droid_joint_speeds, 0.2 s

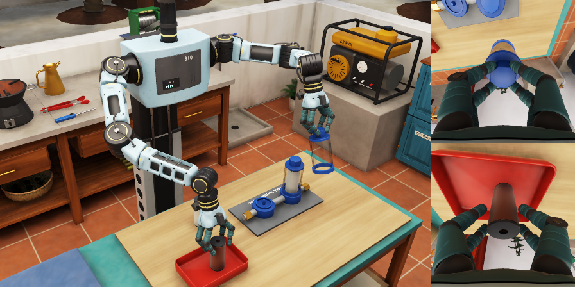R joints 60 26 -70 61 -125 67 119, 634 -190 108, 29 2 -96, -9 100 -1, 46, tips 19 -32 130, 19 31 130, -19 32 130, -19 -31 130. L joints 86 46 -71 87 -107 91 119, 600 252 363, 33 1 -95, 14 99 6, 18, tips 19 17 130, 19 -18 130, -19 -17 130, -19 17 130. Torso joints 808. Base. Camera 1387 -754 1065, -69 50 -53, 58 81 1

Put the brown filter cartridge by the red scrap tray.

[0.01, -0.01, 0.00, 0.00, 0.00, 0.01, 0.00, 0.51, -0.003, 0.011, 0.002, 0.000, -0.013, 0.006, 0.000, -0.015, 0.005, 0.000, 0.005, 0.005, 0.00, 0.00, 0.00, 0.00, 0.00, 0.00, 0.00, 0.97, 0.000, 0.000, 0.000, 0.000, 0.000, 0.000, 0.000, 0.000, 0.000, 0.000, 0.000, 0.000, 0.000, 0.000, 0.000, 0.00]
